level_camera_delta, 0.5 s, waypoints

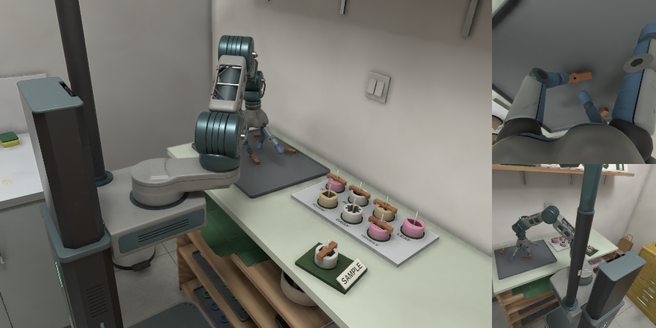R 54 653 1368, 8 99 -7, 65 0 76, 31, tips 0 -25 158, 124 0 138, 0 25 158, -124 0 138. Base. Camera 713, 1 47 88, 100 -3 0

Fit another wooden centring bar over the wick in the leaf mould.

R500535500500500500475t500509500i499500500m500491500r501500500 B500500500
